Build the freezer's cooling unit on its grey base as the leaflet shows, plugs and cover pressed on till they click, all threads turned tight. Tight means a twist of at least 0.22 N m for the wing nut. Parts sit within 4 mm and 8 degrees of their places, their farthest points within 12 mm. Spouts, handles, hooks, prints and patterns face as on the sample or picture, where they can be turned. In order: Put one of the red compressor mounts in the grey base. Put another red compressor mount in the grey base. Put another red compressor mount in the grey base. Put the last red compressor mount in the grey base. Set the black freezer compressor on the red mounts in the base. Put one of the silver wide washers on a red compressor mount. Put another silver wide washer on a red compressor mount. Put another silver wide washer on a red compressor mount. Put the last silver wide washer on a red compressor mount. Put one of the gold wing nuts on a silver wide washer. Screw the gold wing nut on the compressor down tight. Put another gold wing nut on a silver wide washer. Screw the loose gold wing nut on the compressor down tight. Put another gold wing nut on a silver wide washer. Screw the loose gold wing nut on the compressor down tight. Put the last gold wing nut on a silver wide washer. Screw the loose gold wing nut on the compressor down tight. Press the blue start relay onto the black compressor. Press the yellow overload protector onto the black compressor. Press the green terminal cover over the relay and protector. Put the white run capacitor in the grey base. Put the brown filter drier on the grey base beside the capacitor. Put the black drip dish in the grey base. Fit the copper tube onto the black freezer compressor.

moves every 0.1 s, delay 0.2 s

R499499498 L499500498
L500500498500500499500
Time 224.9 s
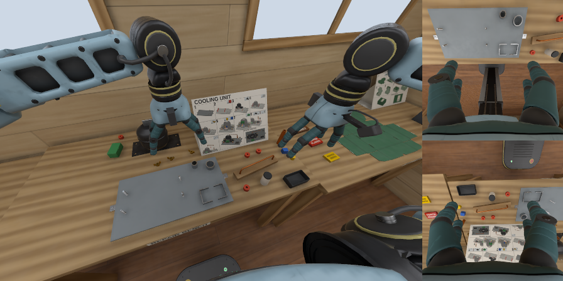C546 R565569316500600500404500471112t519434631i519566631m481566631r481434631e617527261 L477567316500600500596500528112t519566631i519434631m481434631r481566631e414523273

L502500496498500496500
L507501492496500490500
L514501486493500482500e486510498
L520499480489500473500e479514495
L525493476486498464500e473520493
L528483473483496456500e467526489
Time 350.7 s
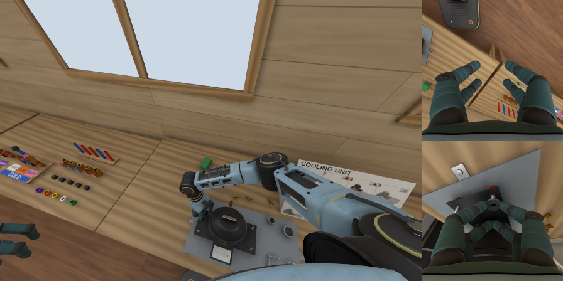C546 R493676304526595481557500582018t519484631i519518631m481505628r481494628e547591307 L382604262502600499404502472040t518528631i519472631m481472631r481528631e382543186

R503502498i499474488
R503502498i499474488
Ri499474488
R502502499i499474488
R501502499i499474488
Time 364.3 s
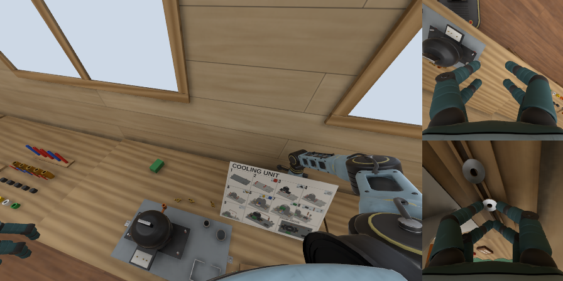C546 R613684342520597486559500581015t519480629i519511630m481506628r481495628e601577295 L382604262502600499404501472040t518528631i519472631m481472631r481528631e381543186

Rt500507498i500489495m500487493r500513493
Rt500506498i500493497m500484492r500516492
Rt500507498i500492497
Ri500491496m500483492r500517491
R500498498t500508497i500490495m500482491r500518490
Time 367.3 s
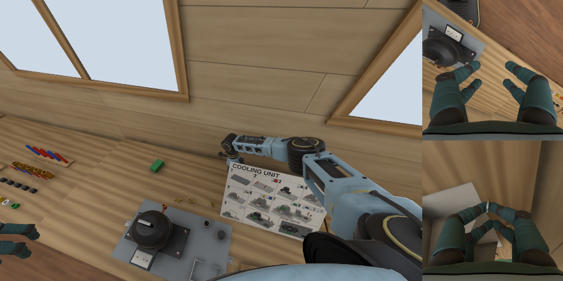C546 R531670356525597494546493588000t519489628i519499627m481506629r481495629e566579312 L382604262502600499404501472040t518528631i519472631m481472631r481528631e381543185

R440528475517463497500
R451529479515468499500
R463527484512475500500
R479522491507485501500
R491518495503492501500
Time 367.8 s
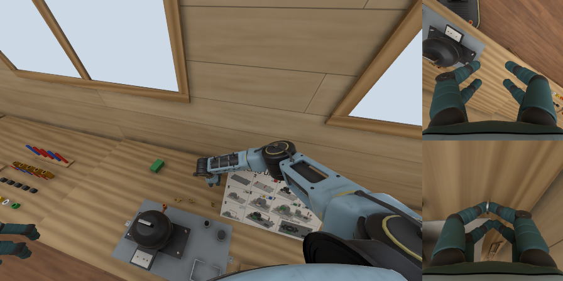C546 R502680347523591533493468594000t519489628i519499627m481506629r481495629e548585310 L382604262502600499404502472040t518528631i519472631m481472631r481528631e382543186

R499511498
hold
hold
hold
hold
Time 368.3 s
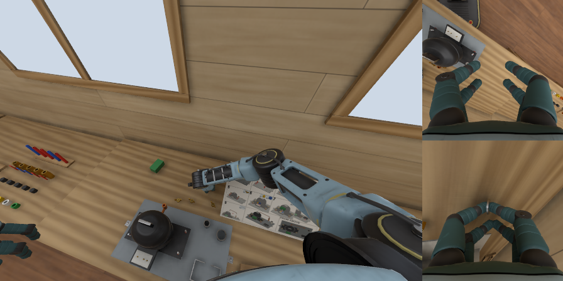C546 R498685346519590539483464592000t519489628i519499627m481506629r481495629e545588308 L383604262502600499404502472040t518528631i519472631m481472631r481528631e382543186

Ri500487493m500478488r500522488
hold
hold
hold
hold
hold
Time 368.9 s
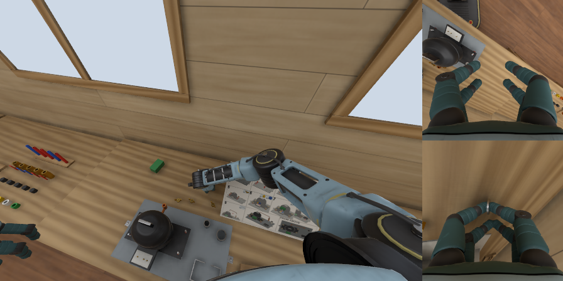C546 R498686346519590539483464592000t519489628i519499627m481506630r481495630e546588308 L382604262502600499404502472040t518528631i519472631m481472631r481528631e382543186

R502500500
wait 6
Rt500506497i500493496m500488494r500512494
R501499499501501500500t500501500i500501500m500501500r500501500
R501498499t500498500i500502500m500502500r500498500
R501497498t500498500i500502500m500502500r500498500
R500496498500500500500
R500494497
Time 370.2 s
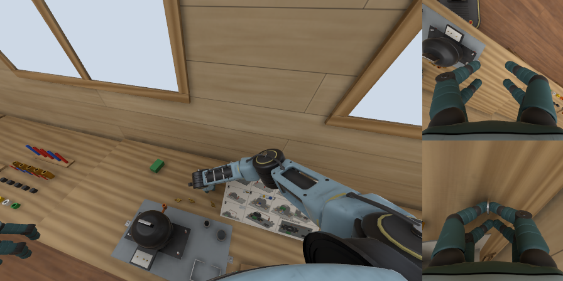C546 R498686346519590539484463592000t519488629i519501628m481508630r481494631e546588308 L382604262502600499404502472040t518528631i519472631m481472631r481528631e382543186

R500492496i500502500m500501500r500498500
R499490496t500500501i500509502m500505500r500493500e501493505
R499489496499499500500t500501501i500510502e501492505
R499489496498498500500t500495501i500514502m500510500r500489500
R500487496495496499500t500488502i500518502m500515501r500485501
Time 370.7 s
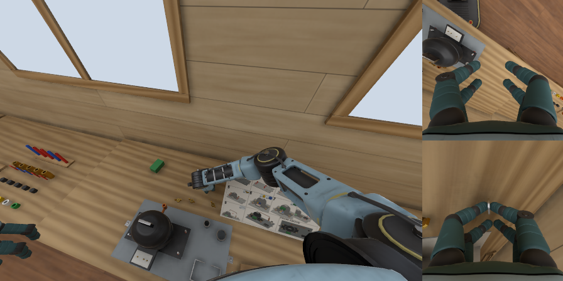C546 R498683345519590539484463592002t519486629i519504628m481510630r481491630e547587309 L382604262502600499404502472040t518528631i519472631m481472631r481528631e382543186

R500485497491494499500t500488501
R501481499486491497500i500510501
R501477501481488496500r500496500
R501477501479486495500i500503500
R501478501481487495500
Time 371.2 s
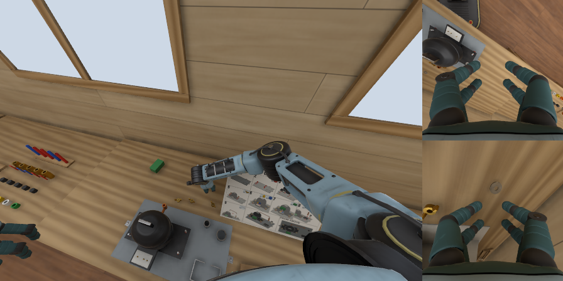C546 R497677344518593532477472593034t519475631i519524631m481525631r481475631e549583311 L382604262502600499404502472040t518528631i519472631m481472631r481528631e382543186

R500484500485489496500t500499501
R500488499490493497500
R501494499494496498500
hold
hold
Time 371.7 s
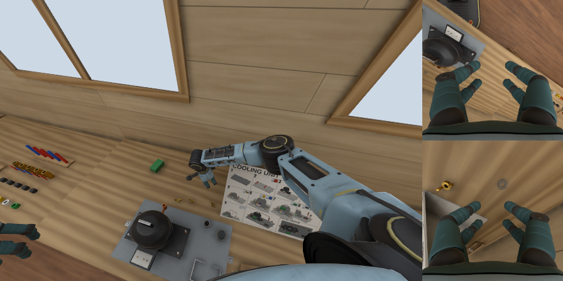C546 R497669343521597511459498591038t519473631i519527631m481526631r481473631e548579313 L382604262502600499404502472040t518528631i519472631m481472631r481528631e382543185

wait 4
R501499499
hold
hold
Rt499498500i500502500m500503500r500498500
Rt499489502i500511502m500512502r500488502
Rt500475503i500525503m500526503r500474503
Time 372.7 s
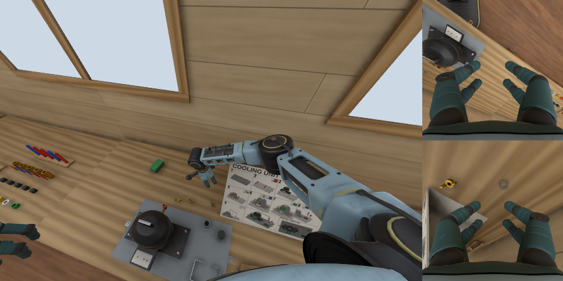C546 R497669343522597510459500591039t519473632i519527631m481527631r481473631e548579313 L382604262502600499404502472040t518528631i519472631m481472631r481528631e382543185

Rt500467500i500534501m500534500r500466500
Rt500472497i500529498m500529498r500471498
hold
Rt500494498
Ri500504499
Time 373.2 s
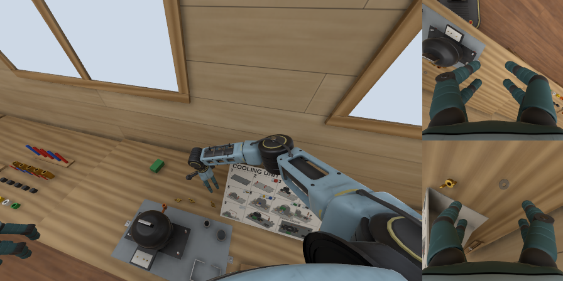C546 R497669343522597510459500591107t518437632i519560633m481561633r481439633e548579313 L382604262502600499404502472040t518528631i519472631m481472631r481528631e382543185

hold
R501501501500497500500t500512500i500489500m500489500r500511500
R499502502500491500500
R497505505500481500500t500511499i500489499m500490499r500510499e495498500
R495507508500470500500t500511499i500490499m500491499r500509499
R494509511501463500500t500512496i500489499m500490499r500510499
